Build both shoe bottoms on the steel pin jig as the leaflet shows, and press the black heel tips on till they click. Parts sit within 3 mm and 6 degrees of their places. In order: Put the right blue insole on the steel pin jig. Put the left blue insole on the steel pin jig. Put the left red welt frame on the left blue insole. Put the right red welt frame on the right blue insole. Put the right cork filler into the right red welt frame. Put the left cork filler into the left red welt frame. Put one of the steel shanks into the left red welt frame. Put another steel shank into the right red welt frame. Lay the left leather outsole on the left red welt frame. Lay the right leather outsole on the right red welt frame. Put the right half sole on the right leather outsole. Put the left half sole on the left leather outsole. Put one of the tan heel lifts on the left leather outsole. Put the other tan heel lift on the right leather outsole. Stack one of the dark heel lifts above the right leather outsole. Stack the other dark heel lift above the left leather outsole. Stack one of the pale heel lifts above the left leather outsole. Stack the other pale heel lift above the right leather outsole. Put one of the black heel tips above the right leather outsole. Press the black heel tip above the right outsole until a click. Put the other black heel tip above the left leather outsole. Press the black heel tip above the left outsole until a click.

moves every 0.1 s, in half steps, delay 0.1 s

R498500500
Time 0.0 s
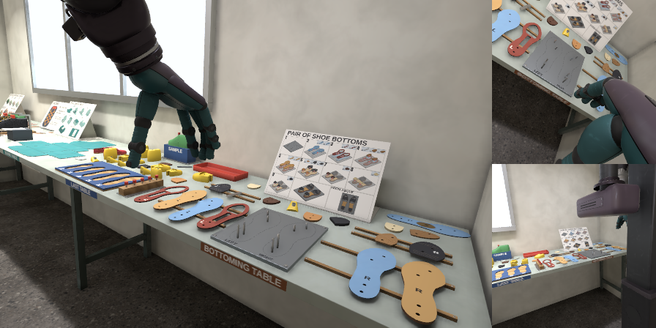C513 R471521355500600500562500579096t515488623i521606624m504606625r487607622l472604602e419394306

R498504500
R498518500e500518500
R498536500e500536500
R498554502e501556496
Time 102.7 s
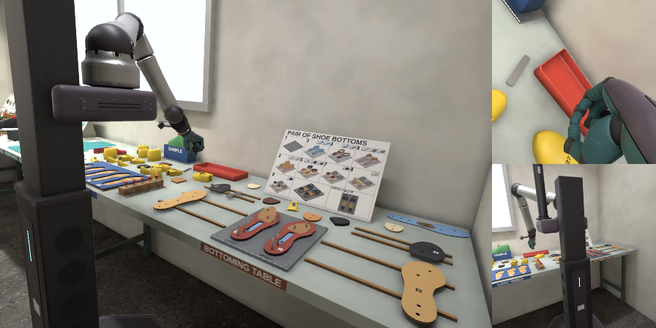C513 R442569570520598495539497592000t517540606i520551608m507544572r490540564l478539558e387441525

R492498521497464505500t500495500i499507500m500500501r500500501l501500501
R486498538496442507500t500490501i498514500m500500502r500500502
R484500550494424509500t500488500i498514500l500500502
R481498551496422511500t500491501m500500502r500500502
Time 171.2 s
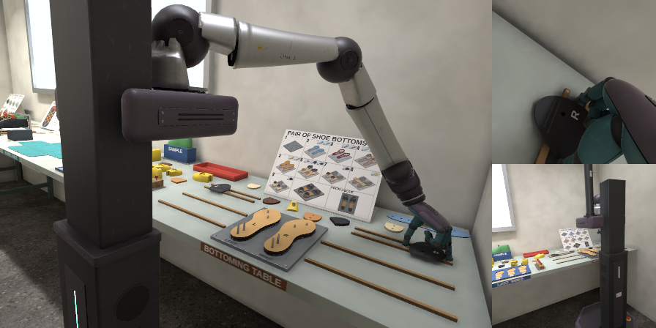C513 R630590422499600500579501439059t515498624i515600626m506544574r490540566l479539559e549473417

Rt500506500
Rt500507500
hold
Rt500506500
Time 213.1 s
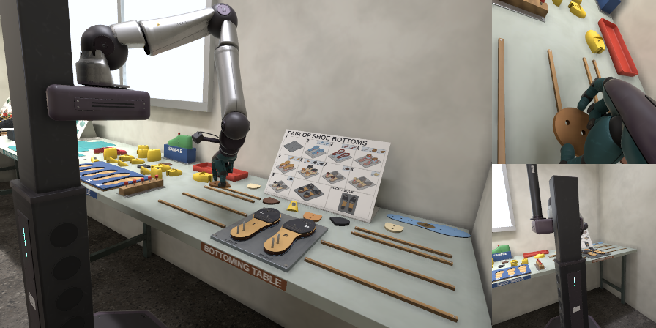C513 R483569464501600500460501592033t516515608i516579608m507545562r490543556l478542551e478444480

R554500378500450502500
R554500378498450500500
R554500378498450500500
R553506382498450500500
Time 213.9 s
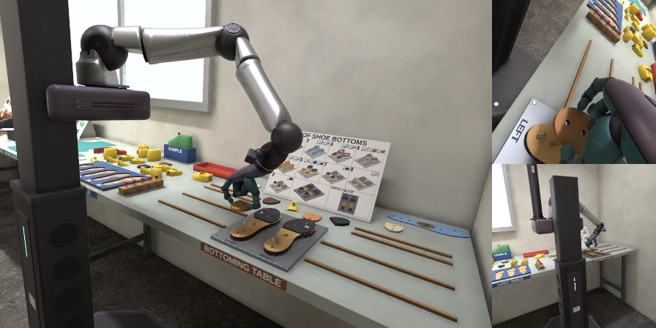C513 R501573426500600500418500558033t516515608i516579608m507545562r490543556l478542551e487464463

R499530496
R498508500
hold
hold
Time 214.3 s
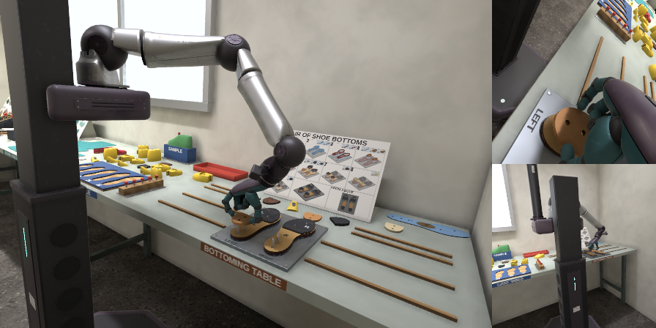C513 R501579425500600500418500557033t516515608i516579608m507545562r490543556l478542551e487467462

hold
hold
R496498501
hold
R496498501
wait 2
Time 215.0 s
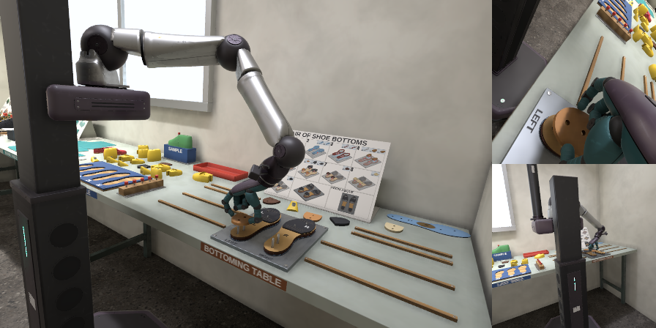C513 R501579425500600500418500557033t516515608i516579608m507545562r490543556l478542551e487467462

R496502499
R496506499500500498500
R496508499
R498508500
R498510502
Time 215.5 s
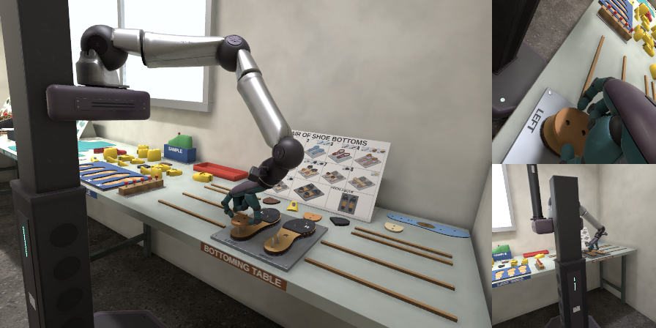C513 R501580425501600500418501557033t516515608i516579608m507545562r490543556l478542551e487467462

R498510502
hold
R498502500
hold
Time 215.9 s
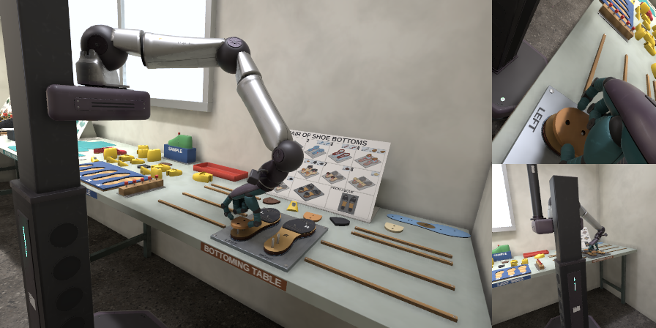C513 R501582425501600500418501557033t516515608i516579608m507545562r490543556l478542551e487469462

hold
R496508499
R496518499
R496526499502500498500
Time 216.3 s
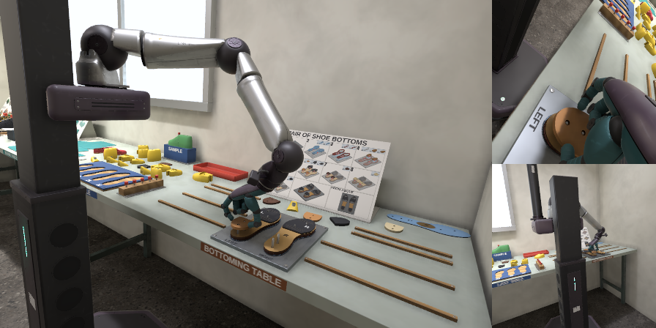C513 R501583425501600500418501557033t516515608i516579608m507545562r490543556l478542551e487470461

R498526500
R496518499
hold
hold
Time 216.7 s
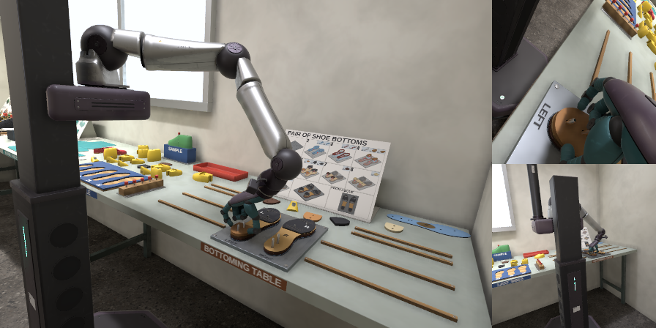C513 R501587425501600501418501557033t516514608i516579608m507545562r490543556l478542551e487472460

hold
R498498500t500504500i500495499
R498494500t500501500i500498500
R498492500t500499502i500501502
R498490500t500498503i500504505
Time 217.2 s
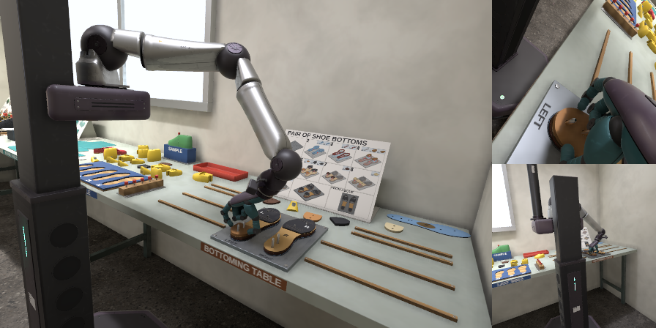C513 R501587425501600501418501557033t516514609i516579608m507545562r490543556l478542551e487472460

R498490500t500496506i500505507
R498484500t499496505i499504506m500499505r500498504l501498504
R500456502m500499506r500499504l500499503
R505428505500504500500t499499502i499501502m500500506r500498507l501498506
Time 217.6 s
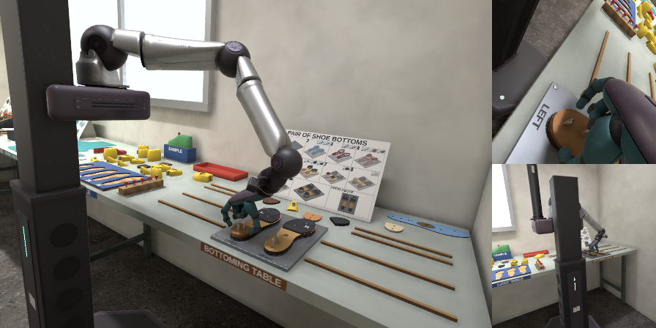C513 R501585425502600501418501557039t515510615i516584616m507544565r490542558l478541553e487470461

R517426516500522500500t500499501m500500506r500499504l500499503
R530444525500544500500t500499501m500500505r500500503l500500503
R542470533500566500500m500499504r500500502l500500502
R551486537500580498500l501499502
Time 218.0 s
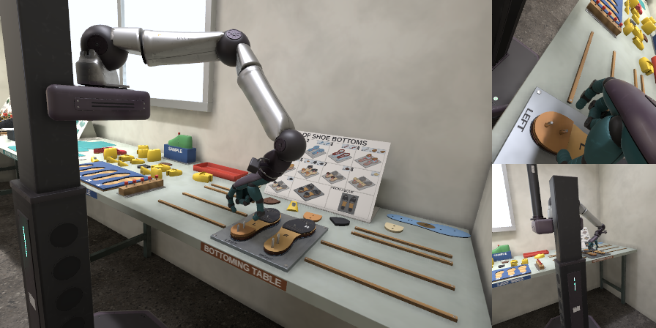C513 R505574428502600500428501569041t515509616i515585617m507544572r490541563l478540557e487462461

R556494544500586498500r500500502l501499502
R558496547502588498500r500500502
R560496547502588498500
R560498547502590498500r500499501
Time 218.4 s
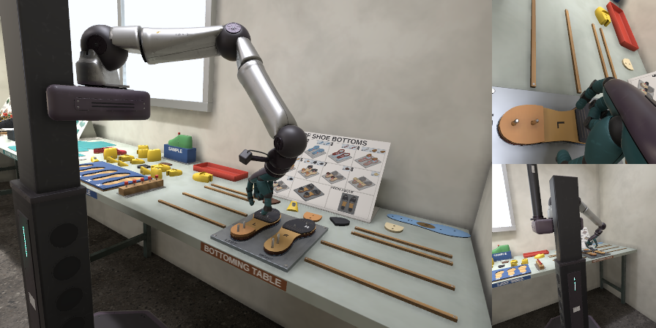C513 R515573436502600499471501596041t515509617i515585617m507543574r490541565l479539559e487459459

R562500548500590498500
R562498548500590498500
R560498547500588500500
R560498547500588498500
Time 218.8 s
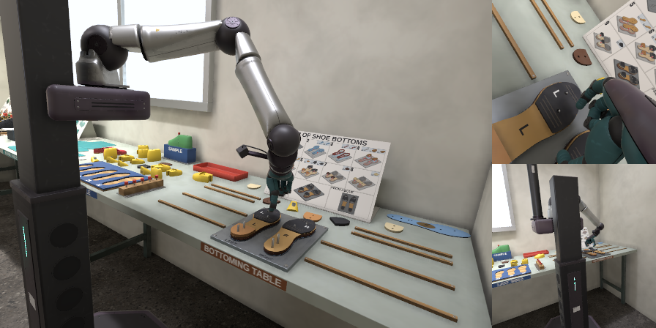C513 R526573444501600499524501597041t515509617i515585617m507543574r490540566l479539559e486454462

R560498547500588498500
R560500547500590498500
R560498547500590500500
R559498549500588500500
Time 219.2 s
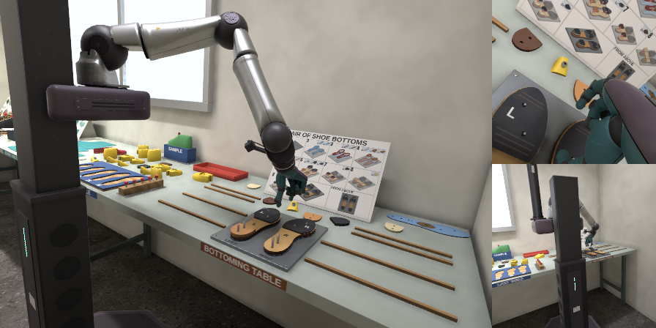C513 R537573452501600499570500572041t515509617i515585617m507543574r490540566l479539559e483450469

R560498547500588500500
R560498547500588500500
R560500547498590500500
R561498550498588500500
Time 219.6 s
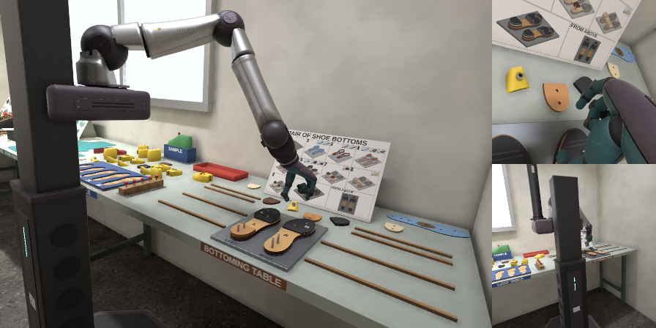C513 R548573460499600500596501527041t515509617i515585617m507543574r490540566l479539559e481448477

R560500547498588500500
R556500546500588500500
R549508541500584500500
R539518537500574500500
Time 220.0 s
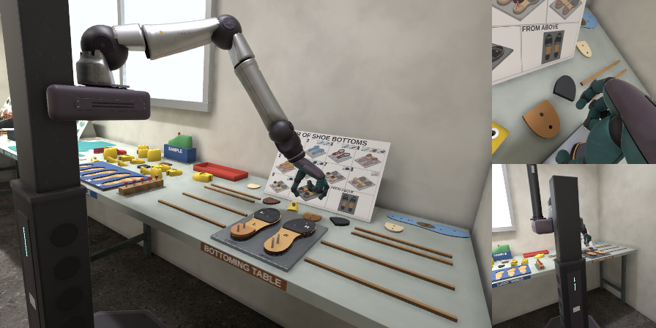C513 R558573468499600500597501474041t515509617i515585617m507543574r490540566l479539559e479451483

R527546526498548500500
R519564518
R509556508
R504530503
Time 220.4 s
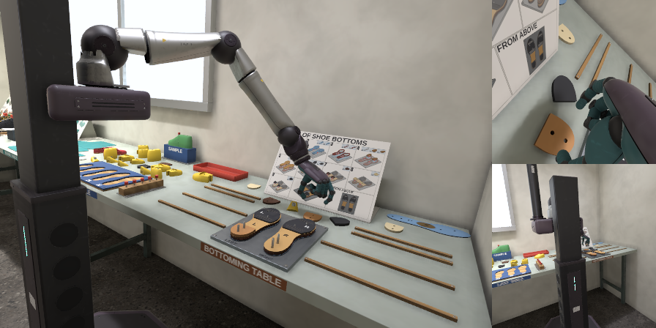C513 R564581473499600500586501449041t515509617i515585617m507543574r490540566l479539559e480464487

R500508500
hold
hold
hold
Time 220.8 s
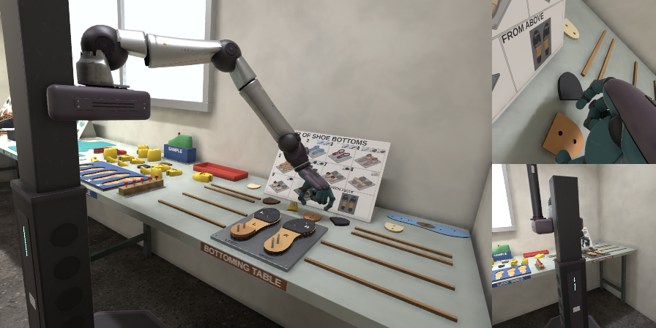C513 R564583473499600500586501449041t515509617i515585617m507543574r490540566l479539559e480466487

R494518501
R492534500500498500500
R492544500
R496536499
R498526500
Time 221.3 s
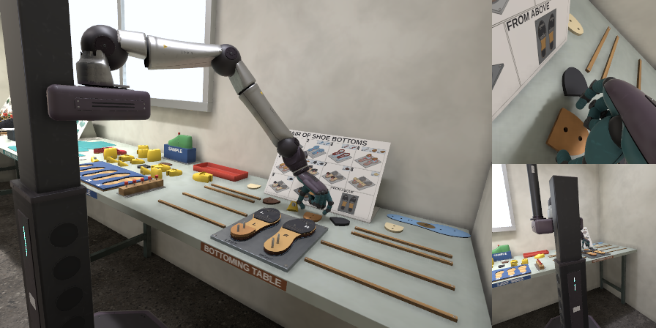C513 R563589473499600500587501450041t515509617i515585617m507543574r490540566l479539559e480471487

R498518500
R498510500
hold
hold
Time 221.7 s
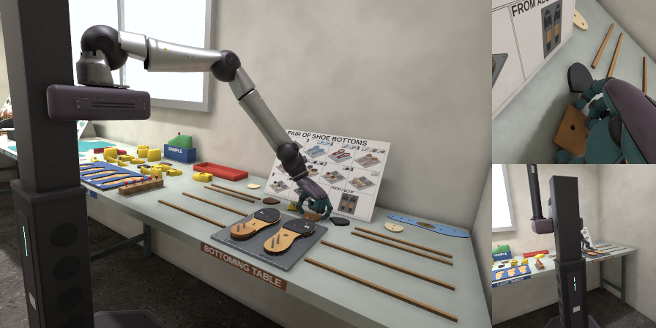C513 R563592473499600500587501450041t515509616i515585617m507543574r490540566l479539559e480473487

Rt500503497i500496494
Rt501505493i501495493
Rt501505493i501495493
Rt500503497i501500500
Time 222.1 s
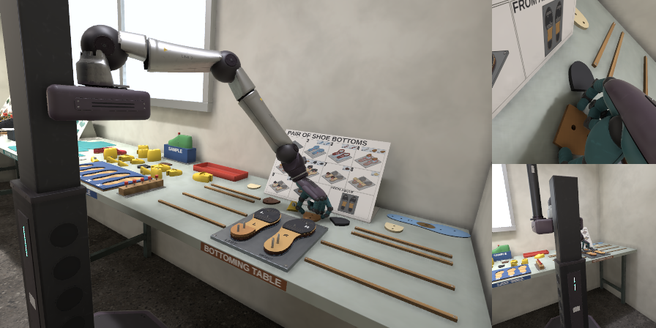C513 R563593473499600500587501450034t516513611i515580610m507543574r490540566l479539559e480474487

Rt499501503i500498502r500500499
Rt499502504i500496502m500500497r500500497l500501498
R498500500t500502503l500500497
Rt500503499i500496497m500500497r500500497
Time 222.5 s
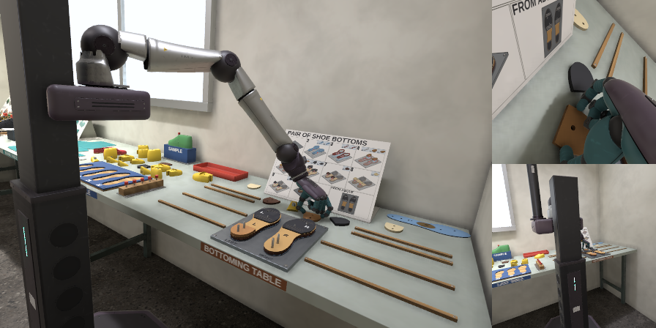C513 R563592473499600500587501450033t515513613i515579612m507543571r490540564l479539558e480473487

Rt500504499m500500497r500500497l500500498
Rl500501498
Ri500497499m500500498r499501498
Rm500501498
hold
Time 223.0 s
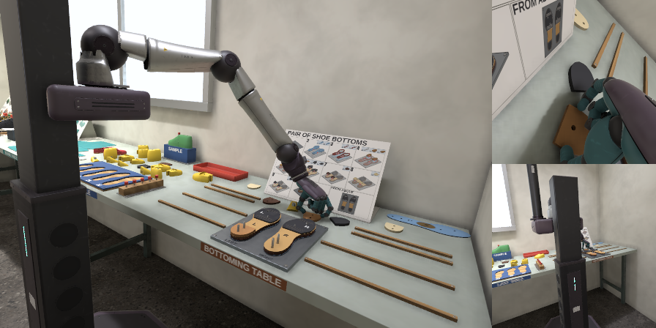C513 R563592473499600500587501450033t515514612i515579610m507544567r490541560l478540555e480474487

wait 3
R498486498
R498466498t501503500r500501499l501501499
R498432498t501503499i501496499
R493408492t501504499i501495499m500500499r500501498l500501498
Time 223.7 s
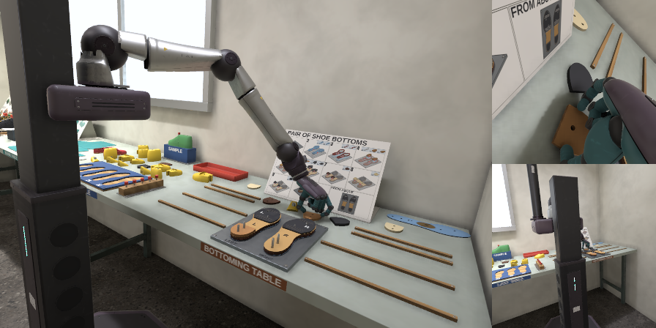C513 R563589473499600500587501450033t515514612i515579610m507544567r490541560l479541554e480469487

R477404471502502498500m500500498r500501498
R461420443t499505499m500500497r500501498l500500498
R445450413502504498500r500501498
R435476399502504498500m500501498r500501498l500501499
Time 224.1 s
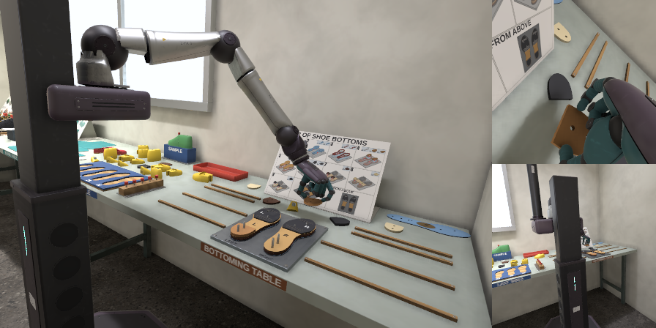C513 R560574467500600501586501449033t515514612i516579610m507544565r490542558l478541552e478454488

R429494389502504498500t500505499l500501499
R427498389502504498500
R428498387502504498500
R428498387504506499500e507500485
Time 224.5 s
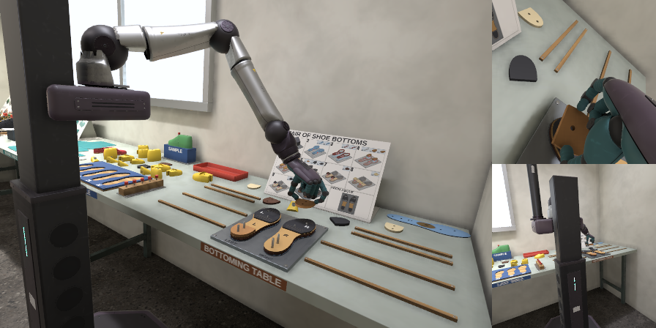C513 R548573448501600502585501447033t515514612i516579610m507545563r490543556l478542551e477451487

R430498387504506499500e510506480
R429500389504506499500e514510474
R429500389502504498500e518512465
R431502392502504498500e521518457
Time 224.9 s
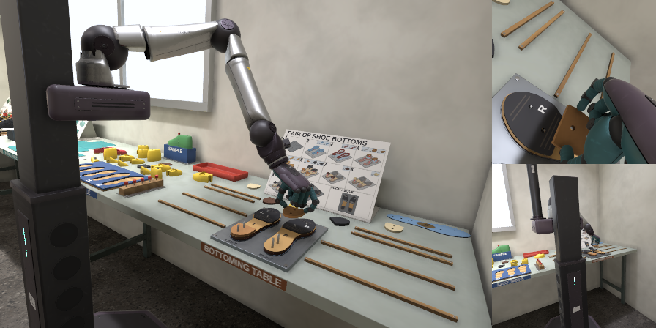C513 R536573429502600505583501444033t515514612i516579610m507545563r490543556l478542551e480452483

R441520410502504498500
R457536434
R475536464
hold
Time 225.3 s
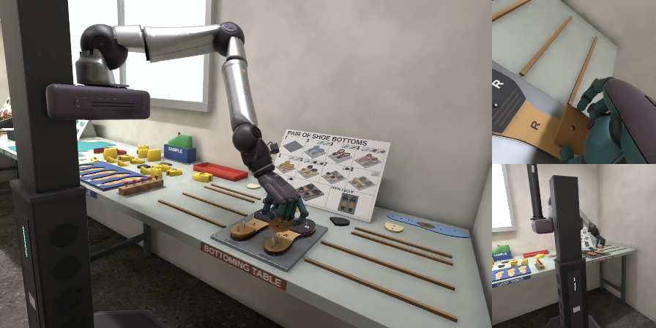C513 R527577415503600506582501443033t515514612i516579610m507545563r490543556l478542551e483458477

hold
hold
hold
R498502500500500502500
R498504500497502505500
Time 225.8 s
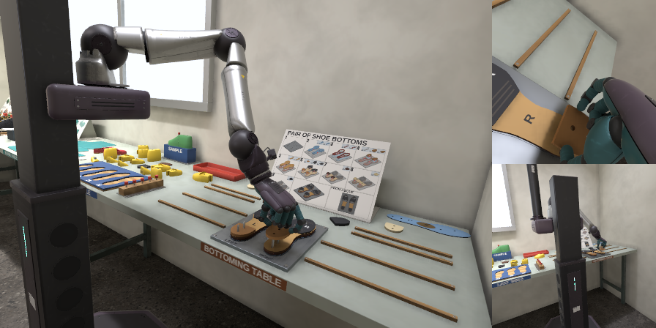C513 R526578413503600506582501443033t515514612i516579610m507545563r490543556l478542551e483459477

R498504500496502507500
R498504498496502507500
R496506499
R496508499
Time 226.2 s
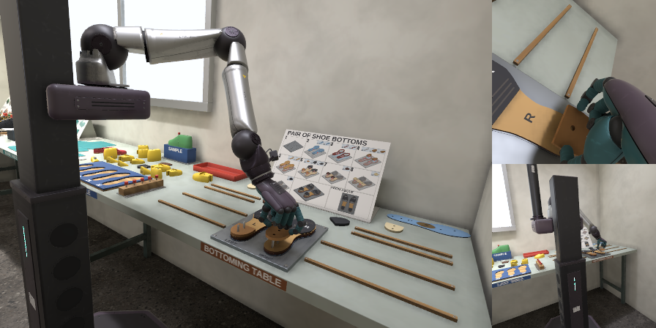C513 R526579413499600504581504442033t515514612i516579610m507545563r490543556l478542551e483458476

R498510500
R498510500
hold
hold
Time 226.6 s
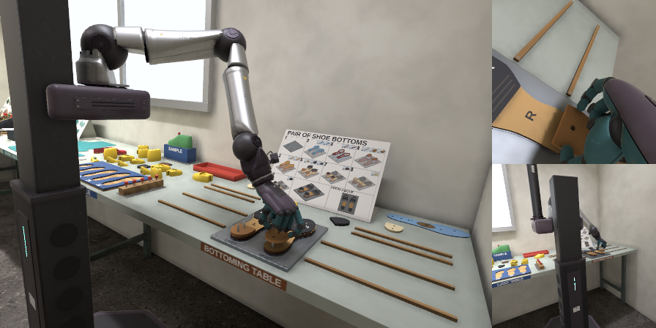C513 R526581413498600504581504442033t515514612i516579610m507545563r490543556l478542551e484460476

hold
R498508500
R498518500
R498526500
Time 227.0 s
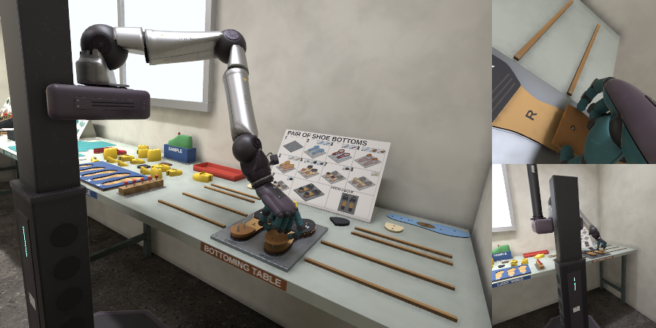C513 R526583413498600504581504442033t515514612i516579610m507545563r490543556l478542551e484461476

R496526499
R498518500
hold
hold
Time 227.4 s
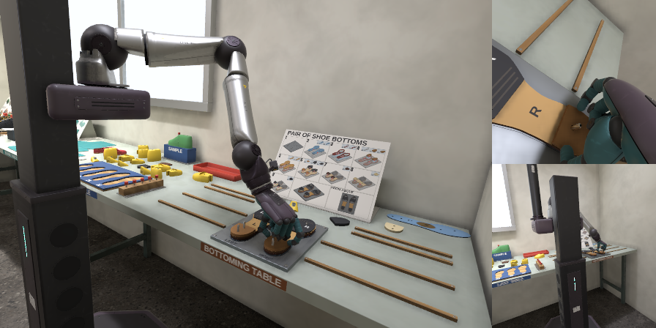C513 R526587413498600504581504442033t515514611i516579610m507545563r490543556l478542551e484465476

Rt501505498i500496499
hold
Rt501504499i500497499
Rt500501500i500499500
R498496500t499499502i500501502
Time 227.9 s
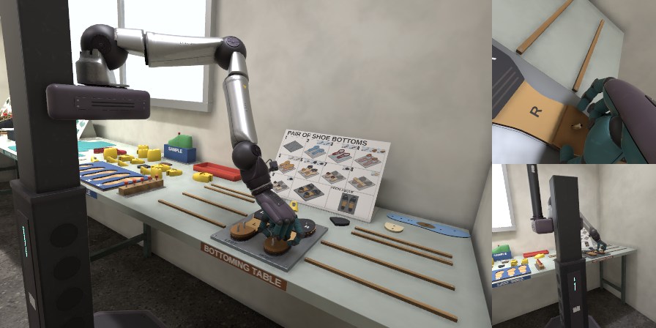C513 R526587413498600504581504442034t516514611i515579610m507545563r490543556l478542551e484465476

R498492500t499497505i500503506
R498490500t499497506
R496490497t500497504i500503504
R496484499i500502503m500499504r500498503l501498502
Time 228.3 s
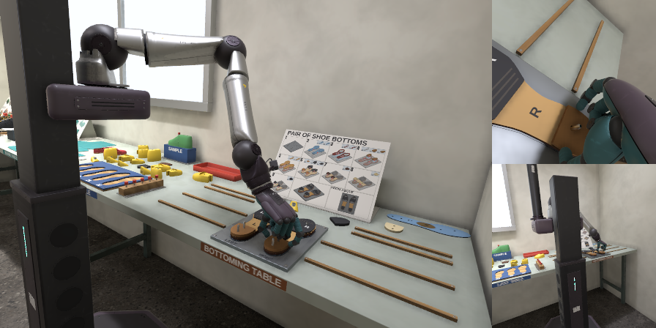C513 R526586413498600504581504442038t514511616i515582616m507545563r490543556l478542551e484464476

R497458504i500502501m500500506r500497504l500499503
R499430514t500499500i500502501m500500506r500498507l501498505e485430511
R502428547498504500500m500500506l500499504
R503446584498508500500t500500499i499500500m499499506r500500506l501499505
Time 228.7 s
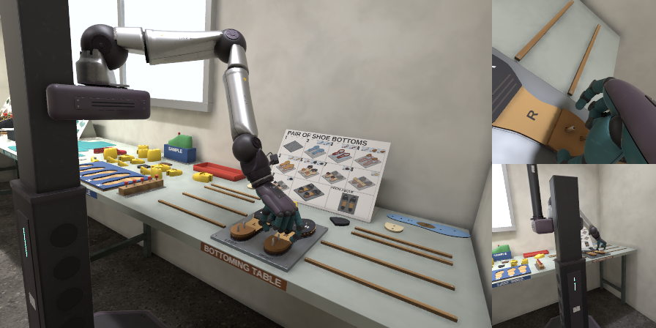C513 R526578415498600504581504442041t515509617i515585618m507545569r490540562l478540555e482455478

R504472617498510500500t500500498i500499498r500500502l500500502
R504488628500510500500m500499502r500500502l500500502
R504496629500510500500t500500499l500500501
R504498629500510500500
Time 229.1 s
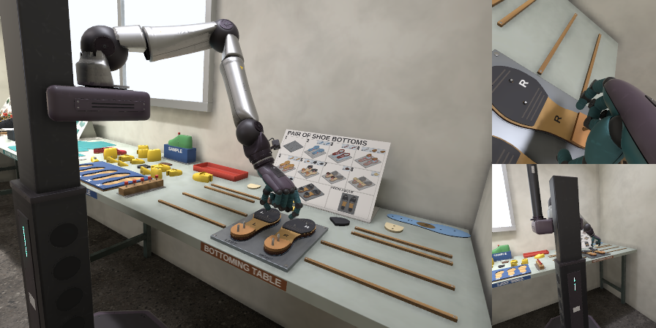C513 R527573434499600503578503437039t515510615i515584616m506544574r490540565l478540559e474450493

R503498631498512500500
R505498632498512500500
R505500632498510500500
R506500630498510500500
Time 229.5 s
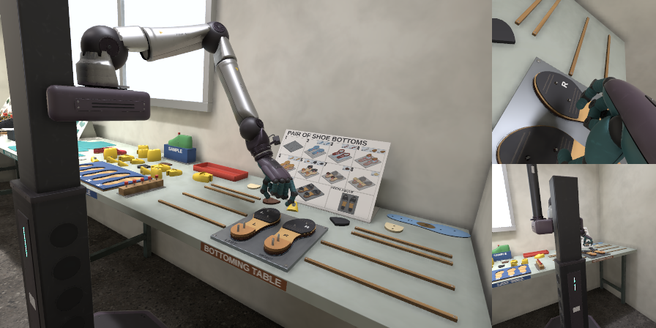C513 R528573457499600502573502432039t515510615i515584616m506543574r490540566l478539559e465450506

R504500629498510500500e458502546
R504498629500510500500e461504541
R506498630500510500500e466508536
R506500630500510500500e468518534
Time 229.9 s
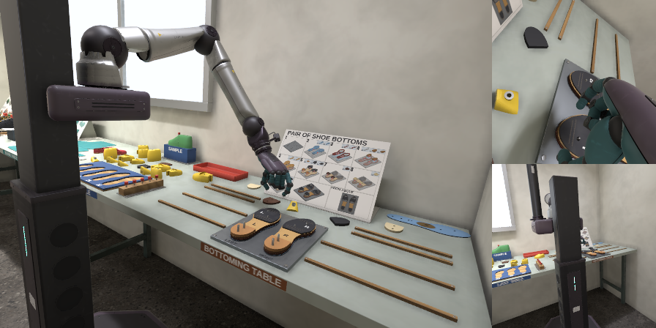C513 R529573479500600501569501428039t515510615i515584616m506543574r490540566l478539559e457451514

R506510626498512500500
R504522617498512500500
R502546586
R500564549
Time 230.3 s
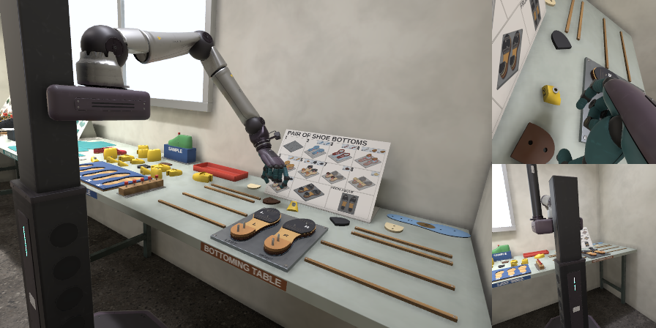C513 R531575501500600500564500423039t515510615i515584616m506543574r490540566l478539559e453457519

R501556516
hold
R500508498
hold
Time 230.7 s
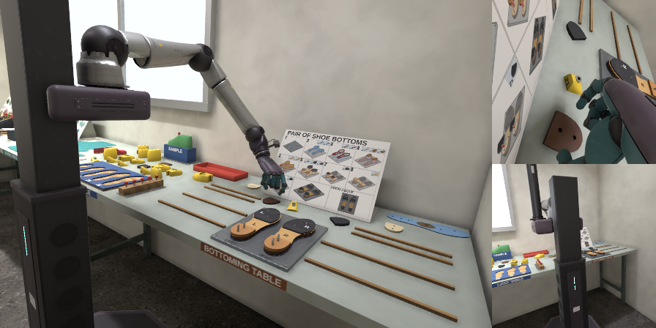C513 R531584505500600500563500423039t515510615i515584616m506543574r490540566l478539559e454464520

R498500498
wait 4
R501500496
hold
hold
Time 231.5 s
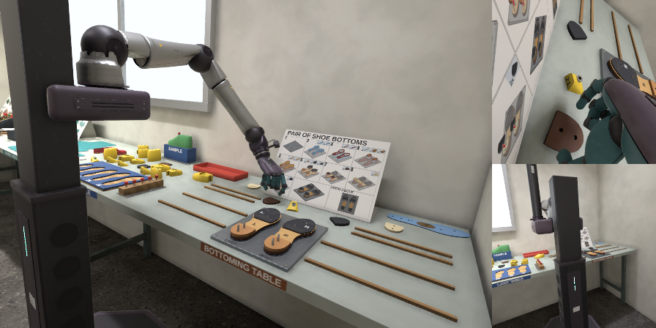C513 R531584505500600500563500423039t515510615i515584616m506543574r490540566l478539559e454465520

hold
hold
R500516498500494500500
R500534498502490500500
R500542498502490500500
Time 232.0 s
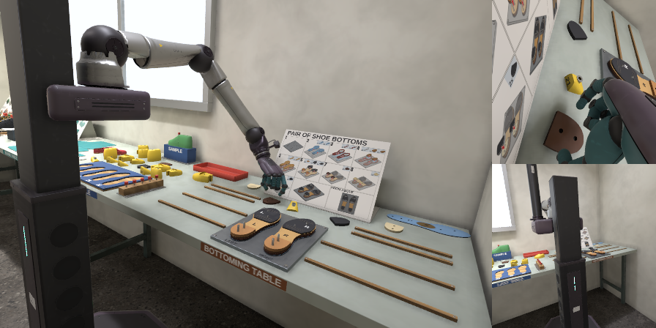C513 R531585505500600500565500424039t515510615i515584616m506543574r490540566l478539559e454467520

R500536500
R500526500500498500500
R500520498
hold
